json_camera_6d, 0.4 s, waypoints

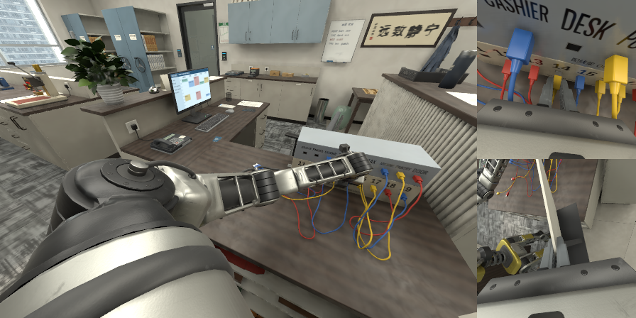R 523 210 4, -30 38 87, 94 28 20, 4. L 389 83 641, 26 32 91, 91 24 -35, 14. Base. Head 55 35. Camera 503, 0 -82 -57
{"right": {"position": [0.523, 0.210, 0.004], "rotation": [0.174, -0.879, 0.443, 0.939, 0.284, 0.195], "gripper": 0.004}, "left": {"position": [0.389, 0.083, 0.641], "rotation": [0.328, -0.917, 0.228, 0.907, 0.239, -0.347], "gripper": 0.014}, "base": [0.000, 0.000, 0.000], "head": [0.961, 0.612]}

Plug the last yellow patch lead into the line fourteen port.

{"right": {"position": [0.523, 0.209, 0.004], "rotation": [0.178, -0.878, 0.444, 0.936, 0.290, 0.199], "gripper": 0.000}, "left": {"position": [0.393, 0.077, 0.651], "rotation": [0.326, -0.918, 0.226, 0.908, 0.237, -0.346], "gripper": 0.000}, "base": [0.000, 0.000, 0.000], "head": [0.960, 0.612]}
